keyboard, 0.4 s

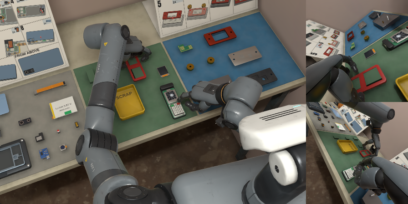R 165 1013 532, -1 100 0, -77 -1 64, 0, tips 35 77 94, 30 110 121, 6 40 65, -13 38 59. L -43 1068 740, 0 100 1, -85 0 -53, 34, tips 17 -12 111, 27 -81 112, 6 -44 74, -13 -40 66. Base. Camera 1087, 2 88 48, 100 -2 0

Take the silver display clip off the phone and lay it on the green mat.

L> d53 r15 s53 e1 x13 thumb 0 -8 -1 index -1 9 -2 middle 0 0 -2 ring 0 0 -2
